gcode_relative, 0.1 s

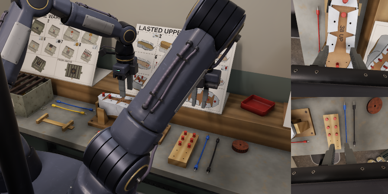R 491 -273 201, 0 0 -100, 1 -100 0, 22. L 525 16 170, 2 0 -100, 100 1 2, 50. Base. Camera -352 -447 689, 80 35 -49, 40 -91 1

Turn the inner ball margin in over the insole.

T2 G91 G1 X-2.4 Y-14.5 Z0.0 A0.0 B-1.4 C0.0 S90.5
